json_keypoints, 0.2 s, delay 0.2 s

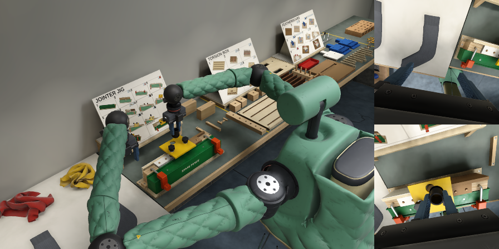R 713 74 185, 0 0 -100, 0 -100 0, 30. L 599 450 272, 0 0 -100, 0 -100 0, 110. Base. Camera -410 1044 1264, 60 -56 -58, -70 -72 -3
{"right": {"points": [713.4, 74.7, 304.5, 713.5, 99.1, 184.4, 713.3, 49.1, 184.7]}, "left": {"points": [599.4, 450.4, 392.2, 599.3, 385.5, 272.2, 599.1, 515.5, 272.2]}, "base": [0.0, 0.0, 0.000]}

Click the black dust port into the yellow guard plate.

{"right": {"points": [715.2, 94.0, 291.3, 715.6, 112.0, 171.3, 715.5, 75.8, 171.3]}, "left": {"points": [599.1, 450.0, 392.6, 599.1, 385.0, 272.6, 598.9, 515.0, 272.7]}, "base": [0.1, 0.0, 0.000]}
